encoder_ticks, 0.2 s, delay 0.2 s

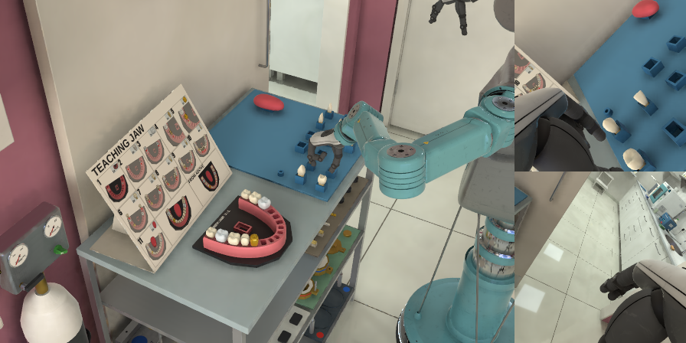R joints 67 74 -28 137 73 -104 61, 400 -330 271, 0 0 -100, 98 -20 0, 96, tips 15 -12 123, 21 106 124, 4 106 125. L joints 103 77 -109 130 47 -62 71, 450 321 99, 0 0 -100, -100 -9 0, 23, tips 15 -20 124, 15 -74 126, 7 -43 74. Torso joints 304. Base. Camera -174 1494 1133, 45 -63 -63, -81 -59 1
2814,2887,1731,3602,2878,866,2742,96,15,-12,123,21,106,124,4,106,125,3220,2925,805,3527,2580,1338,2851,23,15,-20,124,15,-74,126,7,-43,74,304,0,0,2048

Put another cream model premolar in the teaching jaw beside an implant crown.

2810,2890,1730,3602,2877,871,2742,96,15,-12,123,21,106,124,4,106,125,3180,2888,795,3513,2525,1339,2923,23,15,-20,125,15,-74,126,7,-43,74,306,0,0,2048
